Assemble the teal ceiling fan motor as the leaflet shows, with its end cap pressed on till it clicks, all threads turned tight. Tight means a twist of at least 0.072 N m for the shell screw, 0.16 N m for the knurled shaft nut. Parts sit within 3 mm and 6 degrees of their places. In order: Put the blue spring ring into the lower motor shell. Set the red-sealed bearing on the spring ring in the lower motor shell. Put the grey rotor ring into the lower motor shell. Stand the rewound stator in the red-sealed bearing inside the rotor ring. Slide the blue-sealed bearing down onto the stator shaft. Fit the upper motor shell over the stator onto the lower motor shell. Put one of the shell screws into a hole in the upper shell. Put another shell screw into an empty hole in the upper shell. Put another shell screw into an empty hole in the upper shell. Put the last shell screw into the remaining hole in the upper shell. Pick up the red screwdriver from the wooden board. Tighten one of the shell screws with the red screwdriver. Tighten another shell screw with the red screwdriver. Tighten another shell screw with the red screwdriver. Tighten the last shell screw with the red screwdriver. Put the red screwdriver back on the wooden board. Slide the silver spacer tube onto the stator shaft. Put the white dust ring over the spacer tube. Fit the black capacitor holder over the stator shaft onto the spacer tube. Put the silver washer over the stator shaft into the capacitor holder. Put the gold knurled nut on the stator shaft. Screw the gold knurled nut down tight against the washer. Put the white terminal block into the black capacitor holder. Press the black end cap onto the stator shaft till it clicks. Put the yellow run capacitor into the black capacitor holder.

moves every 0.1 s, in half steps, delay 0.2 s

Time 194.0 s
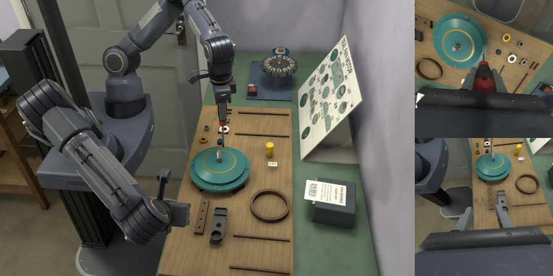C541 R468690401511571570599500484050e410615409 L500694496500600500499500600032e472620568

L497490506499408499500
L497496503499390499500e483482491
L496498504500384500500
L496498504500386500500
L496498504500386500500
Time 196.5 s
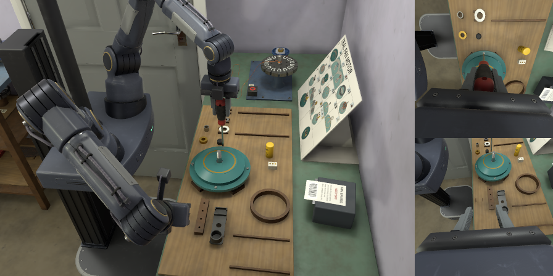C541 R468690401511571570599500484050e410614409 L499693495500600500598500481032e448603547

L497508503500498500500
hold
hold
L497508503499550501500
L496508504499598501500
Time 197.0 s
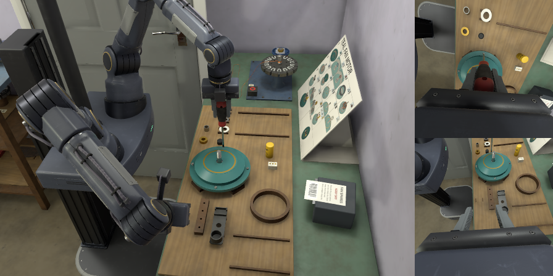C541 R468691401511571570599500484050e410615409 L499694495500600501600500494032e449604546

L494508503499622501500
L494508503500624500500
L494508506500626500500
L496508507499624501500
L496508507499624501500
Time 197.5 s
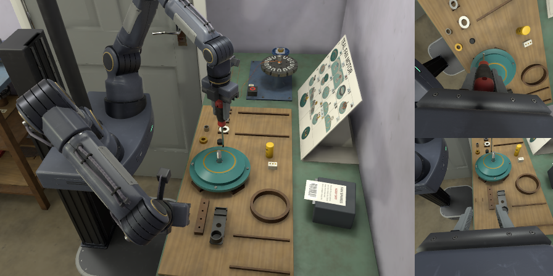C541 R468690401511571570599500484050e410615409 L498694495500600501568501427032e452605550

L497508506500624500500
L497508506500624500500
L498508507499624501500
L498508507499626501500
L500508506499626501500e529522528
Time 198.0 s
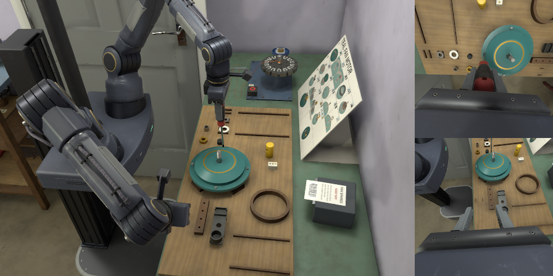C541 R468690401511571570599500484050e410615409 L498694496500600501468501405032e457607557

L500508506500624500500e531524526
L500506506499622501500
L501506504499622501500
L501506504500624500500
L501506501500624500500
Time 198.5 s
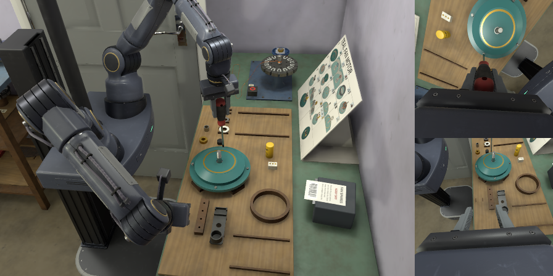C541 R468690401511571570599500484050e410615409 L498694497500600501401500484032e463612563

L501506501499624501500
L503506503499622501500
L501506501499624501500
L500506500499624501500e529532516
L500504500500612500500
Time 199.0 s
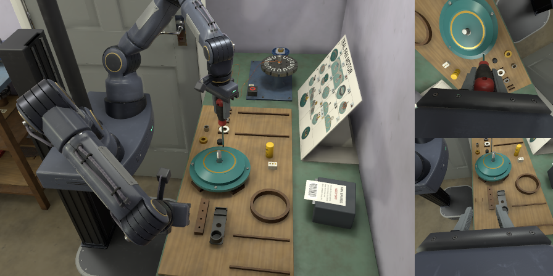C541 R468690401511571570599500484050e410615409 L499694497500600501441500580032e469617567

L499496501499560501500
L498486504499502501500
L497484506499444499500
L496490504500406500500
L496498504500390500500
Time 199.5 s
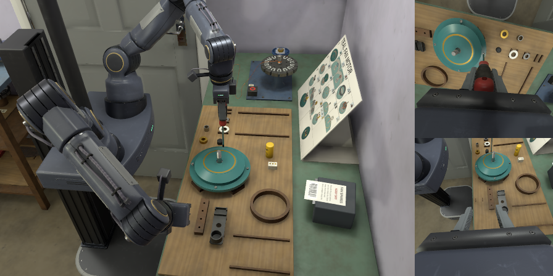C541 R468691401511571570599500484050e410615409 L500694496500600500502500600032e473621569

L496498504500388500500e483482488
L496498504500386500500
L496498504500386500500
L496498501500388500500
L493498501500386500500
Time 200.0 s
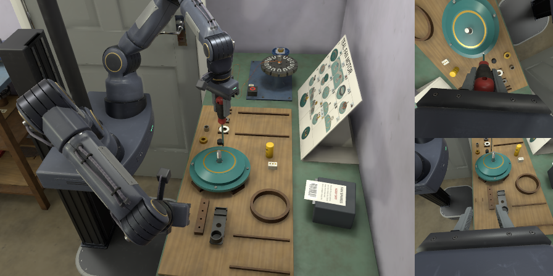C541 R468690401511571570599500484050e410614409 L499693497500600500420500561032e467615567

L494498500500386500500
L496498501500386500500
L497498500500388500500
L497498500500386500500
L496498498500386500500e485490481
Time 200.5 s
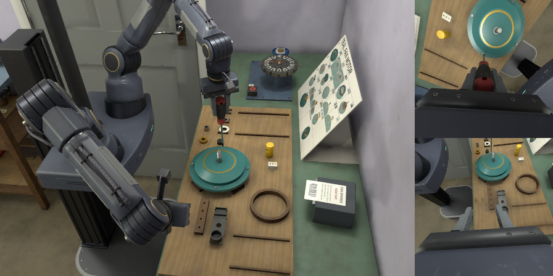C541 R468690401511571570599500484050e410614409 L498692497500600500407500464032e461610562

L499498499500388500500
L499498499500386500500
L499498499500384500500
L500498500500388500500
L500498500500388500500
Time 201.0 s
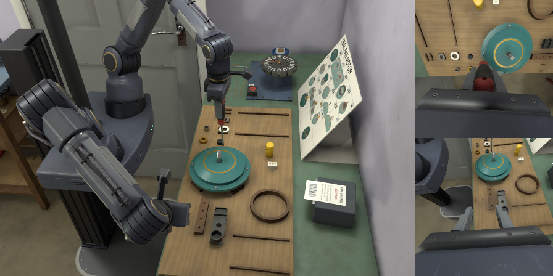C541 R468690401511571570599500484050e410615409 L498693496499600500483500401032e456607557

L500498500500388500500
L501498501501386499500
L501498501501386499500
L501500501499390499500e486496480
L501510501499416499500
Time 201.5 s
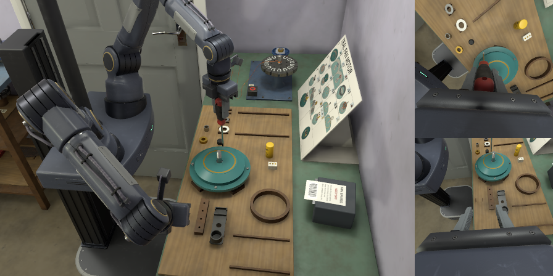C541 R468690401511571570599500484050e410615409 L499693495499600500574501433032e451604551

L501518504500444500500
L497514503500472500500
hold
hold
hold
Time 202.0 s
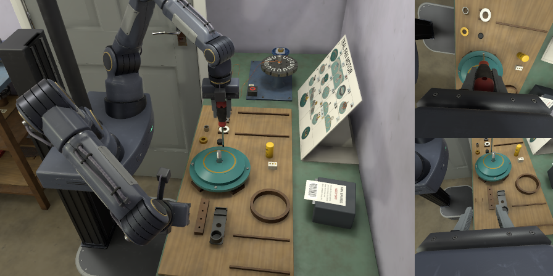C541 R468690401511571570599500484050e410614409 L499694495500600500600500493032e449604547

L497506503500550500500
L494506503500598500500
L496506504500622500500
L496506504500622500500
L496506504500622500500
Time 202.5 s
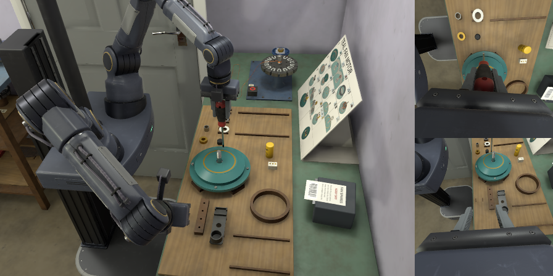C541 R468691401511571570599500484050e410615409 L499694495500600500592500462032e450604548

L497506506500624500500
L497506506500622500500
L497506506500622500500e528516529
L498506507499624499500
L498506507499626501500
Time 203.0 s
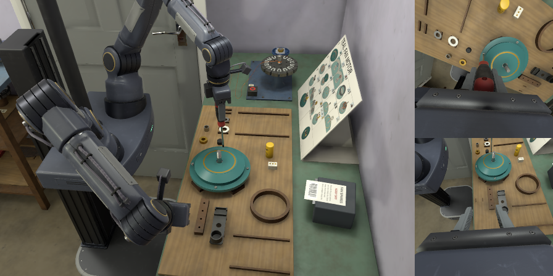C541 R468690401511571570599500484050e410615409 L498694496500600501510501401032e455606554

L500506506499624501500
L500506506500624500500
L500506506497622500500
L501506504497622500500
L501506504500624500500
